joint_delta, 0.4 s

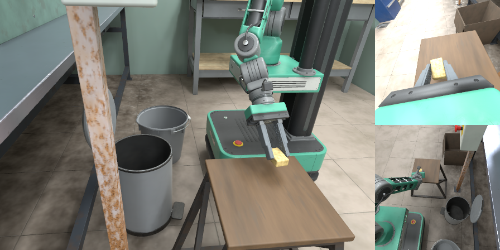R joints -60 16 43 89 -29 -10 -32, 209 575 522, -11 76 -65, 99 13 -1, 36. Torso joints 195. Camera 531 1130 945, -11 -86 -50, -99 11 3

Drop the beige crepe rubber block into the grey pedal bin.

R583439508567530492533464
